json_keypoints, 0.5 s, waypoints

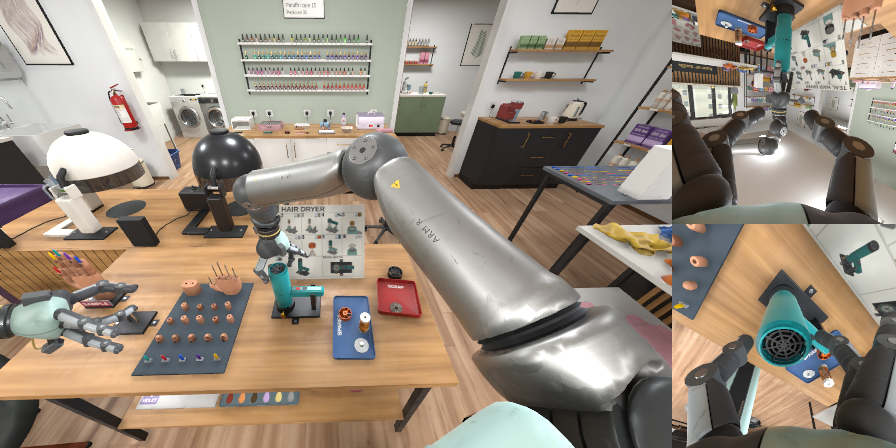R 643 -60 198, 0 -1 -100, 41 -91 1, 69, tips 0 -45 145, 23 99 132, 0 43 147, -23 99 132. L 593 268 301, 16 -93 -34, 99 17 1, 43, tips 0 32 145, 23 -103 129, 0 -29 147, -23 -103 129. Base. Head -24 36. Camera 136 -32 729, 74 -32 -59, -40 -92 0
{"right": {"points": [643.6, -58.7, 317.7, 624.6, -19.1, 197.4, 661.4, -100.7, 198.1], "thumb": [0.0, -44.6, 144.9], "index": [23.0, 99.4, 132.0], "middle": [0.0, 42.6, 146.5], "ring": [-23.0, 99.4, 132.0]}, "left": {"points": [573.2, 379.1, 341.1, 624.0, 273.3, 301.0, 561.6, 262.5, 300.5], "thumb": [0.0, 31.9, 144.7], "index": [23.0, -102.8, 128.9], "middle": [0.0, -29.2, 146.9], "ring": [-23.0, -102.7, 128.9]}, "base": [0.0, 0.0, 0.000], "head": [-0.413, 0.633]}

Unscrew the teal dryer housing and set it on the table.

{"right": {"points": [643.6, -58.0, 317.4, 661.5, -19.2, 196.9, 624.5, -99.4, 198.0], "thumb": [0.0, -43.5, 144.9], "index": [23.0, 102.0, 129.6], "middle": [0.0, 43.2, 146.5], "ring": [-23.0, 101.9, 129.7]}, "left": {"points": [573.1, 378.9, 341.3, 623.9, 273.0, 301.1, 561.4, 262.2, 300.6], "thumb": [0.0, 31.7, 144.4], "index": [23.0, -103.2, 128.1], "middle": [0.0, -29.5, 147.0], "ring": [-23.0, -103.2, 128.1]}, "base": [-0.1, -0.1, 0.000], "head": [-0.410, 0.633]}
